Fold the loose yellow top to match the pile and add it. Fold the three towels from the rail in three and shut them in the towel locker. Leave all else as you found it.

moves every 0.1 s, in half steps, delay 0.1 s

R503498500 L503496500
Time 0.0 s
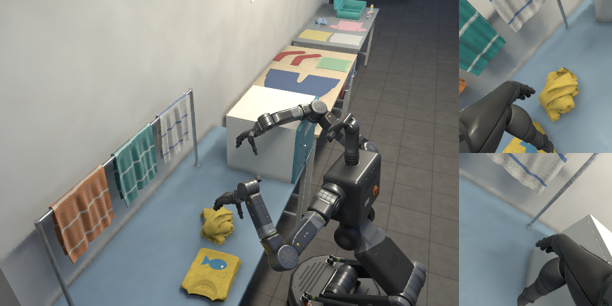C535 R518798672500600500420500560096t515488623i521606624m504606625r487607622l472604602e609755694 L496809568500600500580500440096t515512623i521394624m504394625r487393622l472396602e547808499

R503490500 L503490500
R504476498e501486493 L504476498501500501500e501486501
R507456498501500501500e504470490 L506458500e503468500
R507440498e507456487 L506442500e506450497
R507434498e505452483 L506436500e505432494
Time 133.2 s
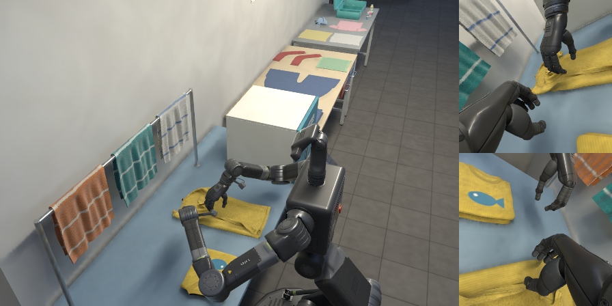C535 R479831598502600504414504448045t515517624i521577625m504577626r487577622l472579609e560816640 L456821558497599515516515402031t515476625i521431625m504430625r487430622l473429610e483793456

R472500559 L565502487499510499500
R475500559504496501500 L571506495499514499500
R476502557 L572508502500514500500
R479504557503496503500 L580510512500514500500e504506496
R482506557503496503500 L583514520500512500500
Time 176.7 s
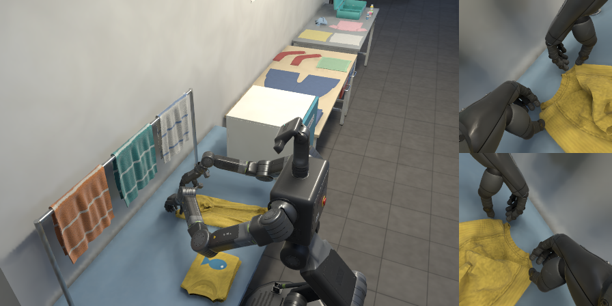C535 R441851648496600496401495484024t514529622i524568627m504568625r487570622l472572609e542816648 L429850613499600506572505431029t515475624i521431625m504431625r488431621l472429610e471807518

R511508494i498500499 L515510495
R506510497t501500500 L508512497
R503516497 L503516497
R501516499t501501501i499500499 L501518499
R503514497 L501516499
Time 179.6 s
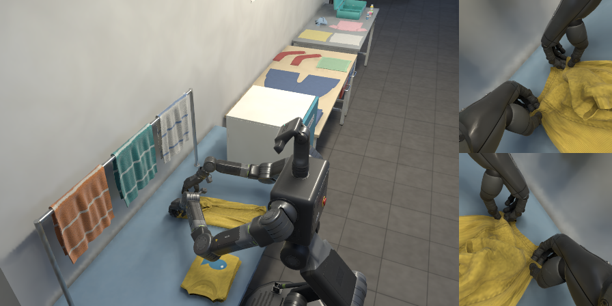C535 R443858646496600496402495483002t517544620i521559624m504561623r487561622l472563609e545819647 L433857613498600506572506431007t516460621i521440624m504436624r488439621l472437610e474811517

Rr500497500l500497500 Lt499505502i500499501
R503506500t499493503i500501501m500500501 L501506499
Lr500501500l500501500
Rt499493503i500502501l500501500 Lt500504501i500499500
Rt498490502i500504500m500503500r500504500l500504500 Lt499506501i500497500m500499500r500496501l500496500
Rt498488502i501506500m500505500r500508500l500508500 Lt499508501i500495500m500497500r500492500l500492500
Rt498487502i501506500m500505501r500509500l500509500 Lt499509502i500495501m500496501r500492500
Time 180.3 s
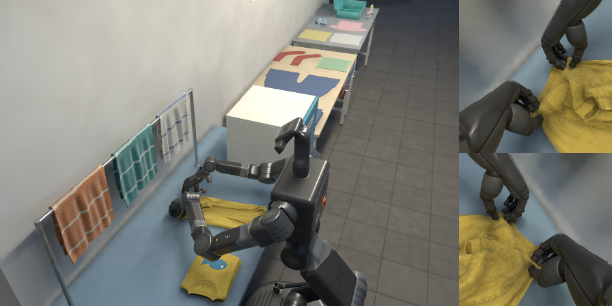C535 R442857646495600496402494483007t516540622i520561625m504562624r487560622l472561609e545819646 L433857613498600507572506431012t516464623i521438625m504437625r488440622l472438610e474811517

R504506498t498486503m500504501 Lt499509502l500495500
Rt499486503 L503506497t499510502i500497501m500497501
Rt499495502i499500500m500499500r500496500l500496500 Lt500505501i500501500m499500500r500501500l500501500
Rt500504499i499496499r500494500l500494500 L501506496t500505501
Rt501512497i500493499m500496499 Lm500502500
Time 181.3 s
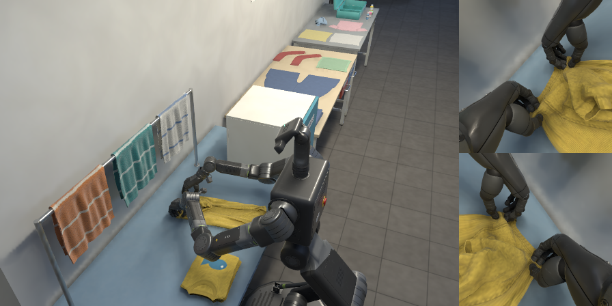C535 R443858646495600496402495483001t517544621i521559624m504561624r487560622l472562609e545819646 L433857613498600506572506430004t516459621i521442624m504438624r488440621l472438610e474811517

Rt499501500i500499499r500498499l501498500 Lt501488495i499507497m500504499r500502500l500502500
Rt499497501i500501500m500499500 Lt501492497i500506498m500502500l500502500
Rt499495502i500501501m500500501 Lt500496499i500505499r500502500
Rt499494502i500502501 L501504499t500500501i500503500m500500501l500502500
R503506500t499493503m500501501 Lt500502501i500502500
Rr500499500 L501506499t500503501i500501500r500501500
Rt499499501i500499500m500499500 Lt500500501i500502500r500502500l500501500
Rt500505498i500495498m500497499
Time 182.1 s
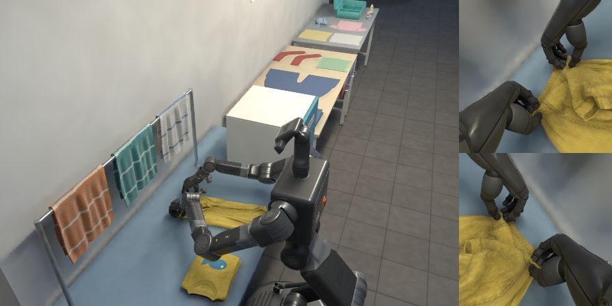C535 R442857646495600496402494483004t517542622i521561625m504561625r487558621l473560609e545819646 L433857613498600507572506431003t516460622i521442625m504441624r488444622l472442610e474811517

R504506498t500509497i500493498m500496499l500499500 Lt500499500i500502499
Rt500507498i500495499m500497499 Lt499500500i500502499m500501501r500501500l500501500
Rt501515493i499491497m501495498 Lt500496498i500505498m500502500
Rt502524487i499485494m501492497r500498500l500499500 L503504497t501489496i500508497m500504499
R501506499t502521489i499487495m500493498 Lt501485494i500510497m500504499
Rt501519491 Lt501485494m500504499
Rt503528483i499481492m500491496l500499500 Lt503475487i499517493m500507497l500501500
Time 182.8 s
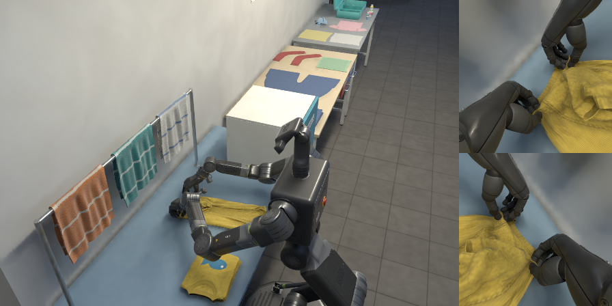C535 R443858646495600496402495483000t517545621i521558624m504557624r487556621l473558609e545819646 L433857613498600506572506430000t516458622i521443625m504442624r488446621l472443610e474811517

Rr500499500 L501506499t504471484i498519492m500508497r500501500
Rt504531481i499479491m501490496l500498500 Lt504467480i498522489m501509496l500501500
Rt504531480r500499500 Lt505466479i498523489m501509496r500502500l501501500
Rt504532480i497478491r500499500 Lt506466479i500525489l501502500
Ri497478490m501489495
Rr500498500l500499500 Lt505465478m500509496r500501500
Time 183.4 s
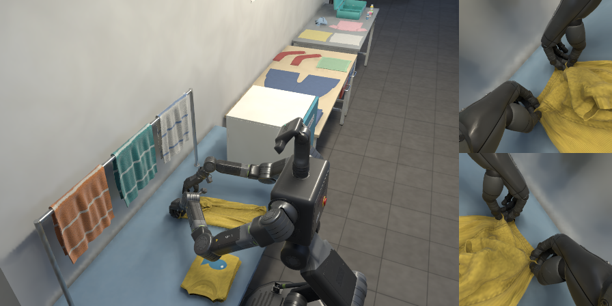C535 R443858646495600496402494483000t517548621i526556625m504557624r487554621l473556609e545819646 L433857613498600507572506431000t516456622i521442626m504445623r488448622l473446610e474811517

Rt504531480m501488495 Lt505465478i498526488m500510496r500501500l500501500
Ri495479490l500499500
Lt505464477r500502500l500502500
Ri496478490 Li498527487
Lm502509496
hold
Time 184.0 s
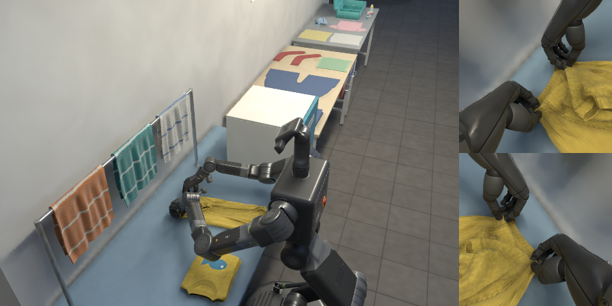C535 R443858646495600496402494483000t515549620i522557625m505557624r487553621l473555609e545819646 L433857613498600507572506431000t516456622i521442626m503447623r488450622l473448610e474811517

Rt506531480r500499500l500499500
L503506497
R504500498 L503500497
R504492498500500500500 L503492497500500500500
R506478497500500503500 L506480497500500503500
R508464497502500504500 L508466497502500504500
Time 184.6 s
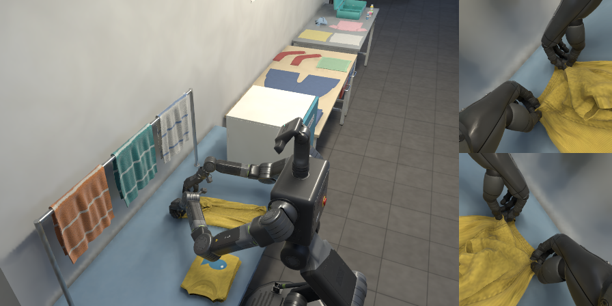C535 R443857646495600496402495483000t515549620i522557625m505557625r487552622l473554609e545819647 L433857613498600506572506431000t516456622i521442626m505446624r488450622l473448610e474811516

R513452495502500507500m500487494 L513452495502500507500
R517446494503500508500 L517446494503500508500
R522446491505500513500i497477489 L521446492505500513500
R527446489505500515500 L525448491503500514500
R531450488505500515500i497477489 L531450488505500515500
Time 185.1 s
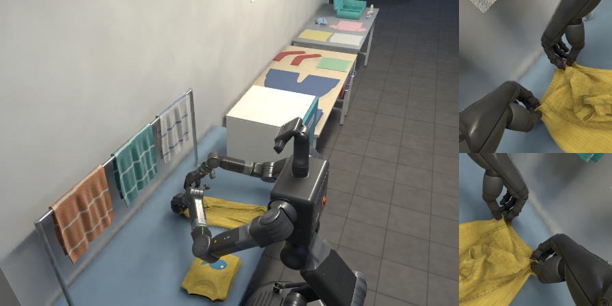C535 R445847645489599498402489483000t515549621i523557625m504557625r487552622l473554609e549820649 L436847612492599508571512431000t516455622i521442626m505446624r488450622l473448610e473810513

R534450488503500517500 L535450489505500515500
R534456488505500515500 L534456488505500515500
R532460489505500515500 L534460488505500515500
R528468491505500513500 L529468489503500514500e498498487
R524476489502500510500 L524476492503500511500
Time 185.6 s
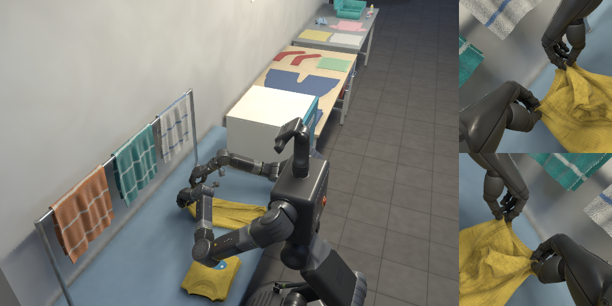C535 R453835643474597502405475482000t515550620i522557625m504557625r487552622l473554609e561823652 L443835609478597513569525432000t516455622i521442626m505446624r488450622l473448610e473811508

R515484492502500507500 L514484494
hold
R501496499
hold
hold
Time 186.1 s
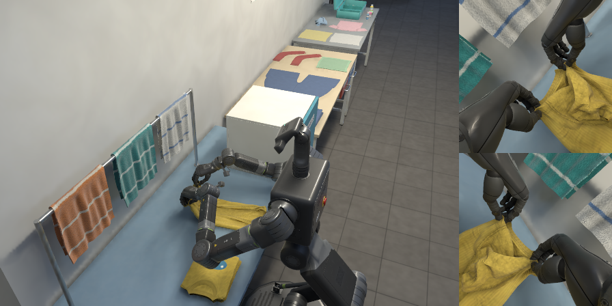C535 R455833642471596503406472482000t515550620i522557625m504557625r487552621l473554609e563824653 L445833609474596513568528432000t516455622i521442626m505446624r488450622l473448610e472811508

hold
hold
B496500500
B487498500
B473496501
B460494501
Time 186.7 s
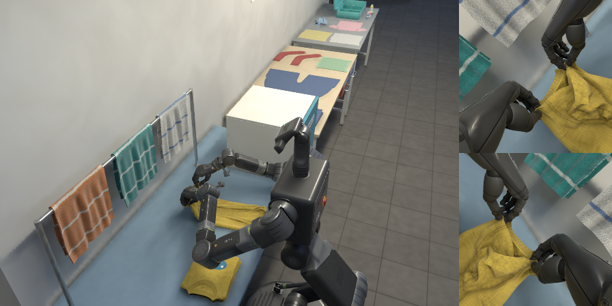C535 R456833642471596503406472482000t515550620i522557625m504557625r487552622l473554609e565823652 L446833608475596513568527432000t516455622i521442626m505446624r488450622l473448610e474811507

B449494501
B442493501
B437492502
B435491502
B437491501
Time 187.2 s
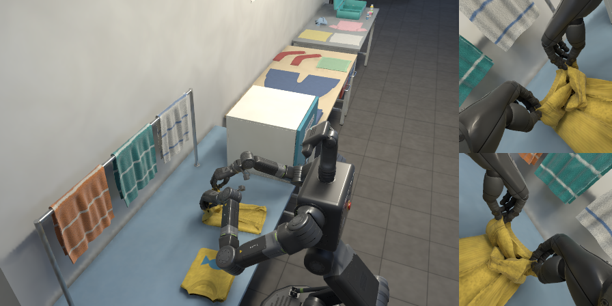C535 R486833632471596503406472482000t515550620i522557625m504557625r487552622l473554609e597824642 L476833598474596513568528432000t516455622i521442626m505446624r488450622l473448610e507811497

B442492501
B450494501
B459495501
B471496501
B485498500
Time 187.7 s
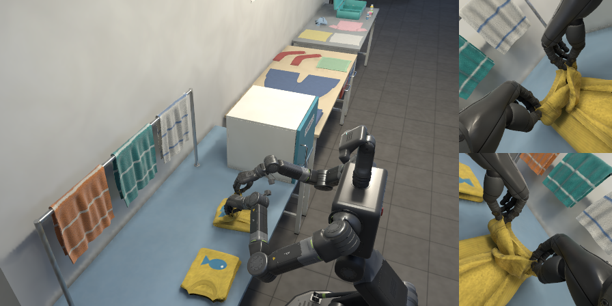C535 R510832624470595503406471481000t515550620i522557625m504557625r487552621l473554609e617823636 L501832591474596513568528432000t516455622i521442626m505446624r488450622l473448610e528811490

hold
hold
hold
hold
hold
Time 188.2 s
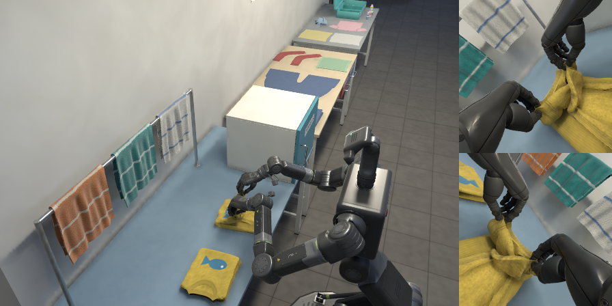C535 R513833624471596503406472481000t515550620i522557625m504557625r487552621l473554609e621823635 L503833590474596513568528432000t516455622i521442626m505446624r488450622l473448610e532811489

hold
hold
hold
hold
hold
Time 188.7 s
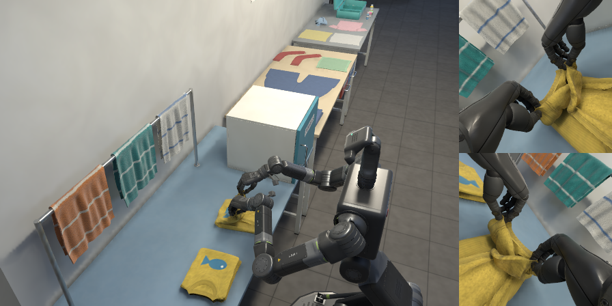C535 R513833623471596503406472481000t515550620i522557625m504557625r487552622l473554609e621823635 L504833590474596513568528432000t516455622i521442626m505446624r488450622l473448610e532811489

hold
R506498497502500504500 L506498497502500504500
R508500497503500508500 L508500497503500508500
R513502495505500513500 L513502495503500514500
R517502494505500518500 L515504495505500518500
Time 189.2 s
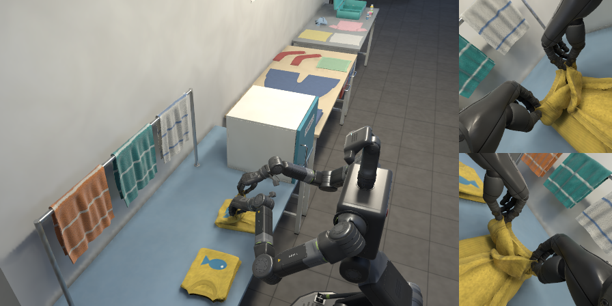C535 R514833623469595504407470481000t515550620i522557625m504557625r487552622l473554609e623824635 L504833590472595514568530433000t516455622i521442626m505446624r488450622l473448610e532812489

R520504494505500521500 L520506494505502521500
R522504494506500522500 L522506494506502522500
R522506494508500524500 L522506494508502524500
R521508492508500524500 L522508494508500524500
R521508492506500525500 L521508492508500524500
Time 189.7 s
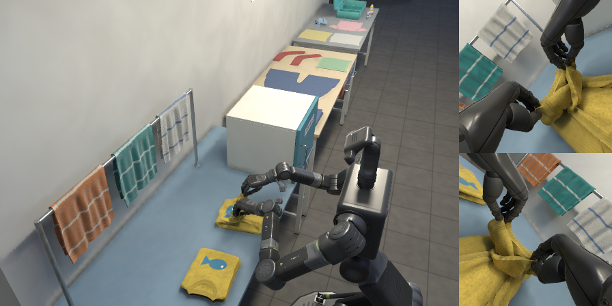C535 R518834622453588508413456479000t515549620i522557625m504557625r487552621l473554609e633829632 L508834589457588519561544434000t516455622i522442626m505446624r488450622l473448610e536816486

R521506492506500525500 L520508494508500524500
R522510494508500524500 L520510494506500525500
R522510494508500524500 L521510495506500525500e518518490
R521512495508500524500 L522510494506500525500m500510495e517516491
R520512494506500525500 L521512492508500524500
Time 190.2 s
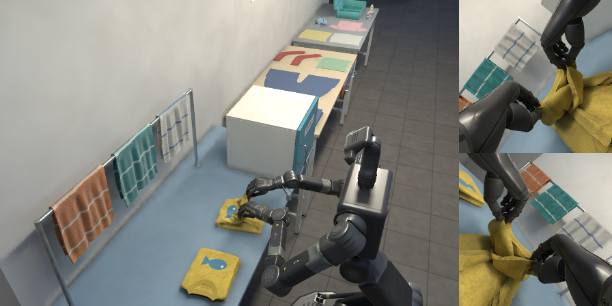C535 R522836621437576513423440476000t515550620i522558625m504556625r487552621l473554609e646832628 L512836588440576523550559437000t516455622i522442626m505446624r488450622l473448610e541822483

R520514494506500525500 L520514494508500524500
R520514494506500525500 L520514494508500524500
R520514494508500524500 L521514495508500524500
R520514494508500524500 L520516494508500524500
R518516495508500524500 L518516495506500525500
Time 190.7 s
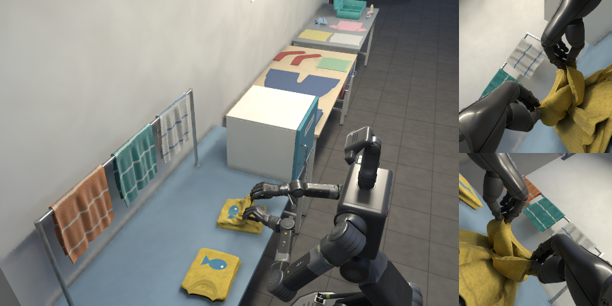C535 R526839620422561517437427473000t514550620i522558625m504556625r487552621l473554609e656834624 L516839587426561528537572441000t517455622i522441626m505446624r488450622l473448610e546826481

R517518494508500524500 L517518494506500525500
R515520495508500524500 L515520495506500525500
R514520494506500525500 L515522495508500524500e510508504
R514520494506500522500 L514520494506500522500
R513518495505500521500 L513518495506500520500
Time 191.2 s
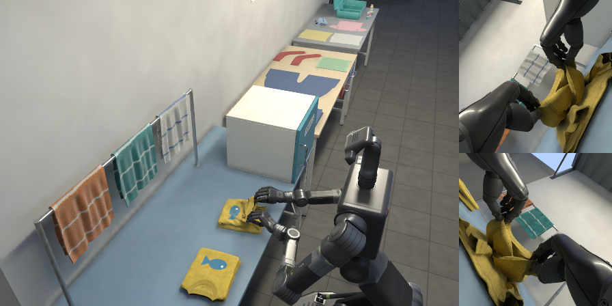C535 R530843619411541520455417467000t514550620i522558625m504556625r487552621l473554609e661834621 L521843586414541531520582446000t517454622i522441626m505446624r488450622l473448610e550830481

R510514495505500515500 L510514495505500515500
R507510496503500511500 L508510497505500513500
hold
R500502497500500503500 Lt505466478
hold
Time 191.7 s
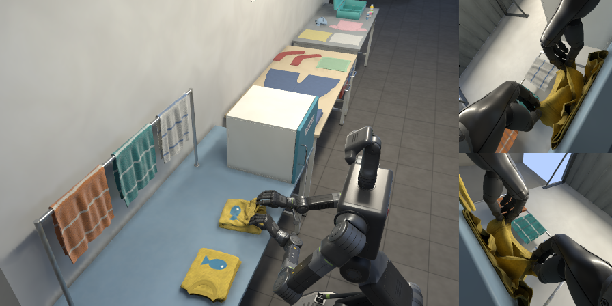C535 R532846619407531521463414465000t514550620i522558625m504556625r487552621l473554609e661835619 L523846586410530532510585448000t517454621i522441627m505446624r488450622l473448610e552831482

hold
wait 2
L499500499
R497498500 L496500499
hold
hold
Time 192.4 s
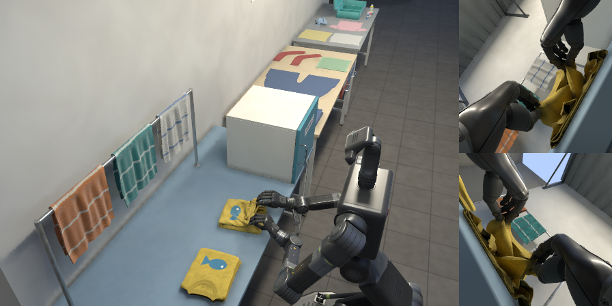C535 R532846619407531521464414465000t514550620i522558625m504556625r487552621l473554609e661835619 L522846586410531532510585448000t517454621i522441627m505445624r488450622l473448610e552831482

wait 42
Lt504467479
Rt504519489i498484493m501494496r500503500l499504500 Lt502477487i498520491m499505497r499496500l499496500
Rt502496500i499498498m500504499r500510500l499507500 Lt500500499i499504497m499495500r500491500l499490500
Rt501479504i500508500m500510500r500514500l499513500 Lt499518503i500493499m499488501r500488500l499487500
Rt501475504i500510500m500510500r500512500l500512500 Lt499521503i500492499m500488501l500488500
Rt501477504i500509501m500508501 Lt499520503i500491500r500490500l500492500
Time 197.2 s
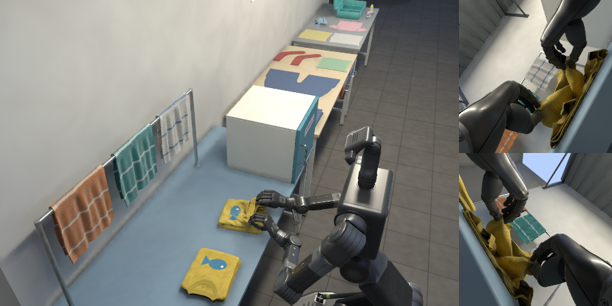C535 R532846619407531521464414465009t515538623i521562625m504563624r487564621l471564609e661835619 L522846585410531532511585448010t516463623i521438625m504437625r488440621l472437610e552831482

Rt500492501i500504501m500503501l501504500 Lt499508501i500496500m500497500l501495500
Rt500499500 Lt500501500
Ri500499500m500499500 Li500501500
Rt500502500
Rt500501500
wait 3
R508494497500500494500t500498500i500502500m500502500r501502500l500502500 L507494496498500496500t500502500i500498500m500498500r500498500l500497500
R517488494498500490500t500497500i500503500m500503500r501503500l500503500 L517488494498502490500t500503500i500497500m500497500r500497500l500496500
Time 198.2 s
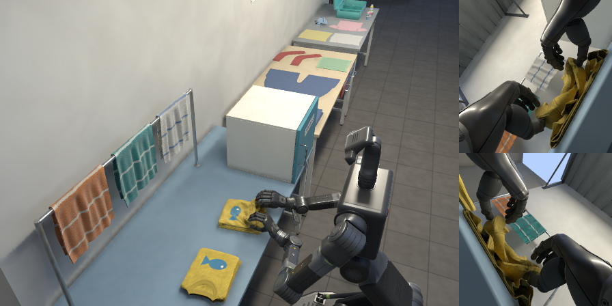C535 R532846619407531521464414465026t515526624i521568626m504568625r487568621l472570609e661835619 L522846585410531532511585448027t515474624i521433625m504432625r487432621l473430610e552831482

R521478492497500483500t500492500i500507500m500508500r500508500l500508500 L522478491497502483500t500507500i500492500m500493500r500493500l500492500
R518472492494500478500t500494500i500506500m500506500r500506500l500506500 L520472491494500478500t500506500r500494500
R510466495492500473500 L508466494492500473500
R499464499492500471500 L499466499492500471500i500499500
R492464500491500469500 L490464502492500471500
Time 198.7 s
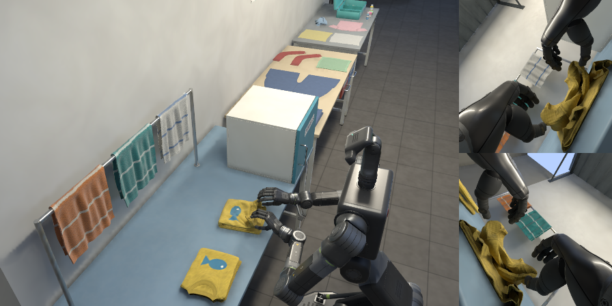C535 R536841618413544520451419468041t515519624i521575626m504575625r488575622l472577609e667833620 L526842584416544531522580445041t515481624i521425625m504425625r487425622l473422610e552831479

R490464502491500469500 L489464503491500469500e482486508
R490468502491500469500 L489466503491500469500e478484512
R489470503492500468500 L490470502491500469500
R487476502492500468500 L487476502491500469500
R486480503491500469500 L486480503491500469500
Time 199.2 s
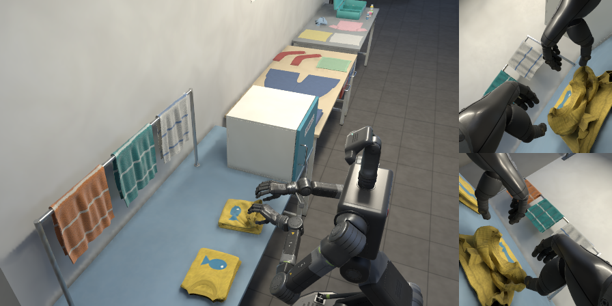C535 R535835618427567515432432474041t515519624i521575626m504575625r488576622l472577609e662833622 L525835585430566527541568439042t515481624i521425625m504425625r487424622l473422610e548828480

R486484503491500469500e447498521 L485482505491500469500
R483486503491500469500 L485486505491500469500
R480486503491500469500 L482486505492500468500
R479488505493500469500 L480488503492500468500
R479490508493500469500 L477488504491500469500e477474519
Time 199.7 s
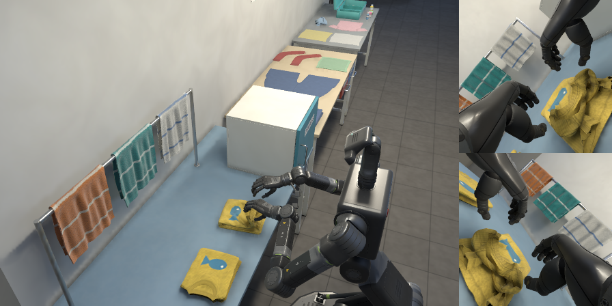C535 R532831619446584509417449479041t515519624i521575626m504575625r488576622l472577609e649832628 L522832586450584521557550435042t515481624i521425625m504425625r487424622l473422610e543825485

R478490506491500469500 L478490506492500471500e475474521
R478490506492500471500 L478490506493500472500
R479492505492500473500 L480494506492500473500
R483492503495500479500 L483494503494500480500
R490494502497500486500 L487496502497500486500
